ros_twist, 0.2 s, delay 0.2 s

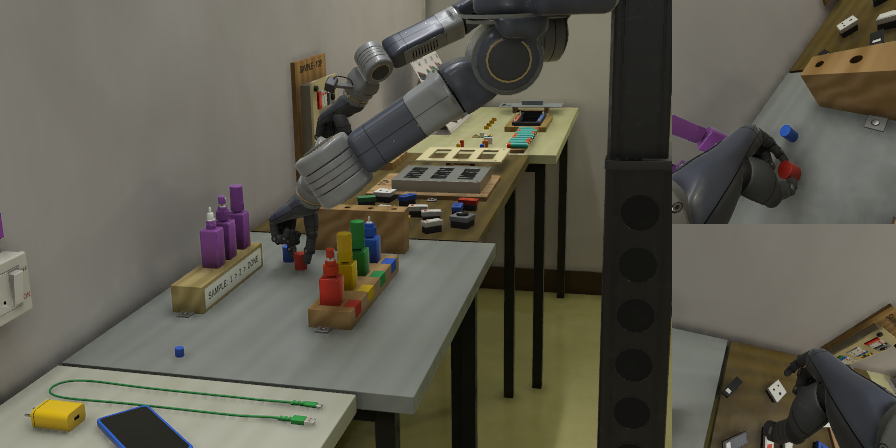R 539 -372 170, 0 1 -100, 88 -48 0, 47, tips 15 4 124, 15 89 125, 6 43 74, -10 40 66, -22 39 60. L 514 -50 31, 0 0 -100, -87 50 0, 11, tips 15 -29 124, 15 -66 125, 7 -44 74, -10 -40 66, -21 -39 60. Base. Camera -116 1641 576, 30 -92 -26, -95 -30 -4

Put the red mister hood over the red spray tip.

right_twist: {linear: {x: 0.000, y: 0.000, z: 0.000}, angular: {x: 0.00, y: 0.00, z: 0.00}}
right_gripper: {position: 0.047}
right_thumb: {thumb_x: 0.000, thumb_y: 0.000, thumb_z: 0.000}
right_index: {index_x: 0.000, index_y: 0.000, index_z: 0.000}
right_middle: {middle_x: 0.000, middle_y: 0.000, middle_z: 0.000}
right_ring: {ring_x: 0.000, ring_y: 0.000, ring_z: 0.000}
right_little: {little_x: 0.000, little_y: 0.000, little_z: 0.000}
left_twist: {linear: {x: -0.062, y: 0.105, z: 0.195}, angular: {x: 0.00, y: 0.00, z: 0.00}}
left_gripper: {position: 0.000}
left_thumb: {thumb_x: 0.000, thumb_y: -0.011, thumb_z: -0.003}
left_index: {index_x: 0.003, index_y: 0.010, index_z: -0.002}
left_middle: {middle_x: 0.000, middle_y: -0.001, middle_z: -0.008}
left_ring: {ring_x: 0.000, ring_y: -0.001, ring_z: -0.008}
left_little: {little_x: 0.005, little_y: 0.000, little_z: -0.007}
cmd_vel: {linear: {x: 0.000, y: 0.000}, angular: {z: 0.00}}
